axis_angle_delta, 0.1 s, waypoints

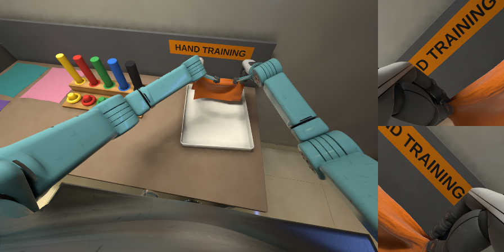R 700 -151 961, 31 2 -95, 95 7 31, 2, tips 13 32 124, 21 45 124, 4 53 124. L 685 54 960, 31 3 -95, -95 -7 -31, 0, tips 19 -46 123, 21 -59 126, 5 -46 123. Base. Head 9 57. Camera 116 10 1413, 53 8 -84, 15 -99 0

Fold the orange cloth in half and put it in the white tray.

right position: 0.0 0.0 -0.3; rotation: -0.10 -0.97 -0.21 0.1; gripper: 0.0; thumb: 0.2 0.8 -0.2; index: 0.0 -0.3 -0.2; middle: 0.0 0.0 0.0
left position: 0.0 0.1 -0.3; rotation: -0.86 -0.51 0.07 0.3; thumb: -0.3 -0.5 -0.2; index: 0.0 1.1 -0.4; middle: 0.0 -0.1 0.1
base: 0.0 0.0 0.0
head: -0.2 0.0
